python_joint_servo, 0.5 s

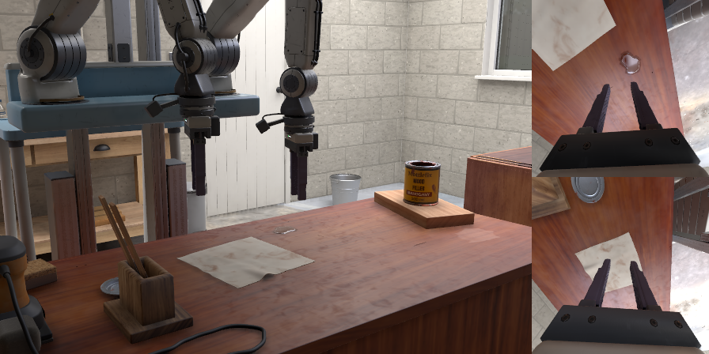R joints -34 33 128 0 19 -39, 558 1 153, -1 0 -100, -95 31 1, 36. L joints 17 40 143 7 -3 47, 525 264 97, 0 1 -100, -95 31 0, 38. Torso joints 934. Camera 1494 -463 403, -81 54 -22, 55 83 0
right.servo_j([-0.588, 0.573, 2.241, 0.007, 0.332, -0.675])
right.gripper.move(0.036)
left.servo_j([0.305, 0.697, 2.501, 0.127, -0.058, 0.824])
left.gripper.move(0.038)
torso.move(0.934)

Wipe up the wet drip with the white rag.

right.servo_j([-0.562, 0.830, 2.286, 0.026, 0.027, -1.121])
left.servo_j([-0.083, 0.850, 2.528, 0.016, -0.235, 1.731])
